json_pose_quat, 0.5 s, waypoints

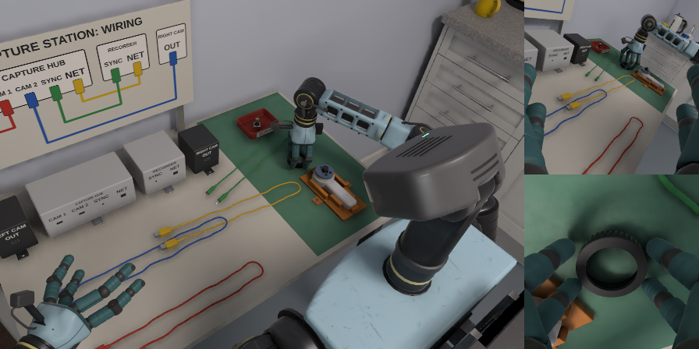R 556 -299 21, 0 0 -100, 83 -56 0, 54, tips 19 -35 131, 19 35 131, -19 34 131, -19 -34 131. L 372 333 246, 51 -86 -7, -78 -49 39, 112, tips 19 66 131, 19 -66 131, -19 -66 131, -19 66 131. Base. Camera -46 394 897, 50 -47 -73, -61 -79 8
{"right": {"position": [0.556, -0.299, 0.021], "rotation": [0.000, 0.883, 0.468, -0.001], "gripper": 0.054, "thumb": [0.019, -0.035, 0.131], "index": [0.019, 0.035, 0.131], "middle": [-0.019, 0.034, 0.131], "ring": [-0.019, -0.034, 0.131]}, "left": {"position": [0.372, 0.333, 0.246], "rotation": [0.448, 0.695, -0.230, 0.513], "gripper": 0.112, "thumb": [0.019, 0.066, 0.131], "index": [0.019, -0.066, 0.131], "middle": [-0.019, -0.066, 0.131], "ring": [-0.019, 0.066, 0.131]}, "base": [0.000, 0.000, 0.000]}

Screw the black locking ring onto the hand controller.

{"right": {"position": [0.556, -0.298, 0.018], "rotation": [0.000, 0.884, 0.468, -0.001], "gripper": 0.034, "thumb": [0.019, -0.024, 0.131], "index": [0.019, 0.023, 0.131], "middle": [-0.019, 0.023, 0.131], "ring": [-0.019, -0.023, 0.131]}, "left": {"rotation": [0.448, 0.694, -0.230, 0.514]}}
